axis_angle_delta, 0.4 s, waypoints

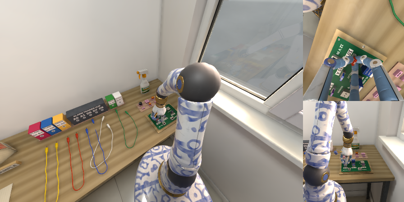R 393 -24 912, -6 9 -99, 95 30 -3, 3, tips 0 -8 144, 7 8 146, -5 8 144. Camera 14 129 1539, 66 -19 -73, -27 -96 0

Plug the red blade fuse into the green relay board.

position: 0.0 0.3 -1.2; rotation: -0.95 -0.32 0.00 12.4; gripper: 0.0; thumb: 0.0 0.3 0.0; index: -0.4 -0.7 -0.3; middle: 0.2 -0.6 -0.1
